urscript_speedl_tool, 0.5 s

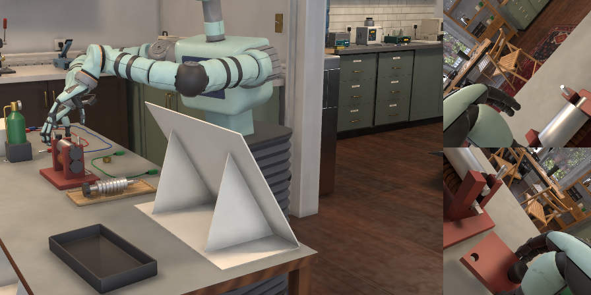R -523 421 1728, 0 100 0, -69 0 -72, 50, tips 13 8 105, 17 70 105, 4 71 105. L -433 323 1540, 0 100 0, 87 0 50, 62, tips 12 -2 105, 17 -76 106, 3 -77 105. Base. Camera 496, 0 25 97, 100 0 0

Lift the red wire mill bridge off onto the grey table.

speedl(in_tool([0.000, 0.000, 0.097, 0.00, 0.00, -0.02]), a=5) # right
rq_move(145) # right
set_thumb([0.000, 0.000, 0.000]) # right
set_index([0.000, 0.000, 0.000]) # right
set_middle([0.000, 0.000, 0.000]) # right
speedl(in_tool([0.036, -0.006, 0.039, -0.01, 0.00, -0.11]), a=5) # left
rq_move(59) # left
set_thumb([0.000, 0.000, 0.000]) # left
set_index([0.000, 0.000, 0.000]) # left
set_middle([0.000, 0.000, 0.000]) # left
set_base([0.000, 0.000, 0.000])
